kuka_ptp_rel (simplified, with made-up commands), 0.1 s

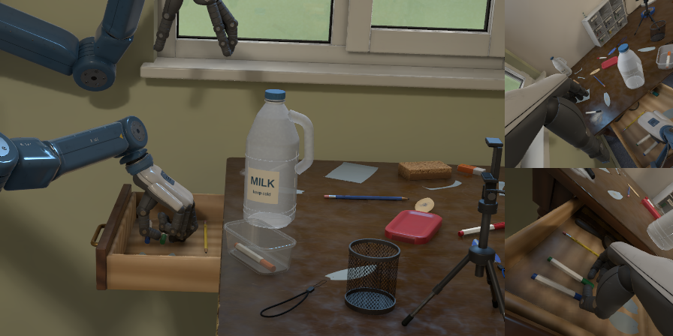R joints 58 10 -83 84 31 -76 69, 712 134 684, -14 -3 -99, 98 13 -14, 5, tips 24 47 154, 25 86 157, 9 62 105, -14 57 94, -30 56 85. L joints 57 30 -21 111 39 -116 32, 748 266 1131, 0 0 -100, -100 0 0, 136, tips 21 15 175, 30 -148 177, 6 -149 178, -18 -150 173, -40 -147 146. Torso joints 336. Camera 1136 -1673 1442, -12 95 -29, 99 13 4

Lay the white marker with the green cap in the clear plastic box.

R: GRIP(0.0)
R: SET_thumb({thumb_x 0.0, thumb_y 1.0, thumb_z 0.0})
R: SET_index({index_x 0.0, index_y -1.0, index_z 0.0})
